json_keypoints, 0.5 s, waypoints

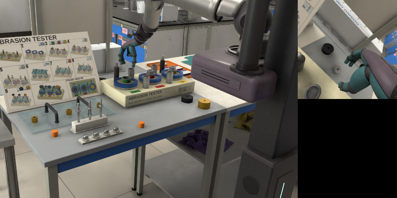R 733 12 114, 0 1 -100, 97 24 0, 53, tips 15 13 125, 24 81 125, 6 80 125, -10 40 66, -22 39 59. Base. Camera -577 876 584, 73 -56 -39, -59 -81 6
{"arm": {"points": [733.6, 11.1, 233.6, 698.0, 3.4, 113.6, 768.7, 21.0, 113.6], "thumb": [14.8, 12.7, 124.6], "index": [24.0, 80.8, 125.4], "middle": [6.0, 80.3, 124.8], "ring": [-10.0, 39.9, 65.7], "little": [-21.7, 39.2, 59.2]}, "base": [0.0, 0.0, 0.000]}

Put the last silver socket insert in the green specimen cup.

{"arm": {"points": [764.1, 19.9, 187.1, 733.0, 1.7, 67.0, 795.9, 38.0, 67.2], "thumb": [14.8, 12.3, 124.5], "index": [24.0, 80.6, 125.3], "middle": [6.0, 80.1, 124.8], "ring": [-10.0, 39.9, 65.8], "little": [-21.8, 39.4, 58.7]}, "base": [0.0, 0.1, 0.001]}
